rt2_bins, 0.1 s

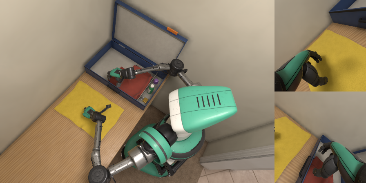R 561 91 200, 4 1 -100, 95 30 4, 60, tips 15 9 124, 24 84 125, 6 85 125, -10 40 66, -21 39 60. L 484 340 64, 2 0 -100, -98 -17 -2, 60, tips 15 -9 124, 24 -84 125, 6 -84 125, -10 -40 66, -21 -39 59. Base. Camera 86 453 1265, 26 -37 -89, -63 -77 14

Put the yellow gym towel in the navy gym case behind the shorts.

0 123 138 121 128 128 128 96 128 128 128 128 128 128 128 128 128 128 128 128 128 128 128 121 138 127 128 129 123 96 128 128 128 128 128 128 128 128 128 128 128 128 128 128 128 128 128 128
